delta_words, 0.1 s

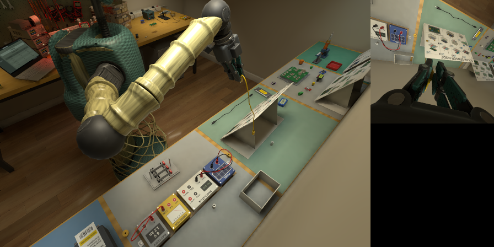R 181 408 635, 41 91 2, 68 -32 66, 11. Base. Camera 893, -3 73 68, 100 3 0

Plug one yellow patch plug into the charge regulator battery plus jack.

R left 39 down 1 away 25 tipnear 5 ccw 7 tipleft 2 close 11 B500500500
